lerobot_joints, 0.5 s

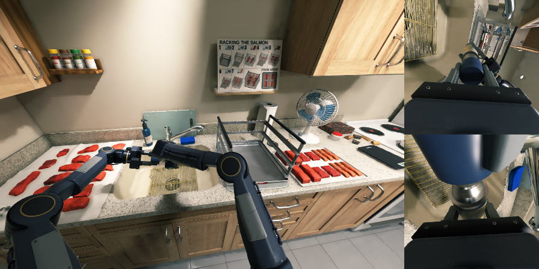R joints -18 67 38 56 -84 77 -20, 654 53 257, 52 -21 -83, 83 -10 54, 53. L joints 32 60 44 52 17 77 1, 638 163 308, 8 -95 -29, 15 -28 95, 49. Torso joints 502. Base. Head -8 32. Camera 63 -10 808, 84 -12 -53, -14 -99 0
{"right_j1.pos": -17.9, "right_j2.pos": 67.1, "right_j3.pos": 38.2, "right_j4.pos": 56.1, "right_j5.pos": -84.4, "right_j6.pos": 76.9, "right_j7.pos": -20.0, "right_grip.pos": 48, "left_j1.pos": 31.8, "left_j2.pos": 60.2, "left_j3.pos": 43.8, "left_j4.pos": 52.3, "left_j5.pos": 16.6, "left_j6.pos": 76.9, "left_j7.pos": 0.5, "left_grip.pos": 45, "t1.pos": 502.3, "forward.pos": 0.0, "left.pos": 0.0, "turn_left.pos": 0.0, "pan.pos": -7.9, "tilt.pos": 32.1}

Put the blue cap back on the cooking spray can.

{"right_j1.pos": -18.0, "right_j2.pos": 67.1, "right_j3.pos": 38.2, "right_j4.pos": 56.1, "right_j5.pos": -84.4, "right_j6.pos": 77.0, "right_j7.pos": -20.1, "right_grip.pos": 39, "left_j1.pos": 29.7, "left_j2.pos": 61.2, "left_j3.pos": 43.5, "left_j4.pos": 55.2, "left_j5.pos": 16.8, "left_j6.pos": 71.8, "left_j7.pos": 0.0, "left_grip.pos": 36, "t1.pos": 502.5, "forward.pos": 0.0, "left.pos": 0.1, "turn_left.pos": 0.0, "pan.pos": -7.9, "tilt.pos": 32.1}
